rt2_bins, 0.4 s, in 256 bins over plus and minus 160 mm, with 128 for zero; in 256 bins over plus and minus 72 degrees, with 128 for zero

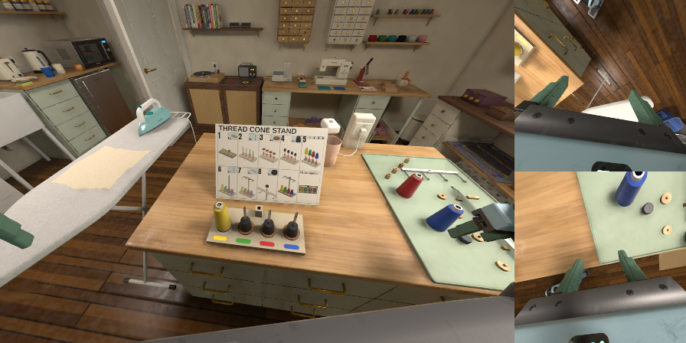R 301 -552 170, 21 -5 -98, -22 -98 0, 64. L 280 396 311, 0 -1 -100, -43 90 -1, 110. Base. Camera 145 -8 567, 74 -7 -67, -10 -100 0

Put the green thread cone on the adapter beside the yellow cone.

0 106 56 124 127 124 128 107 128 128 128 128 128 128 0 128 128 128
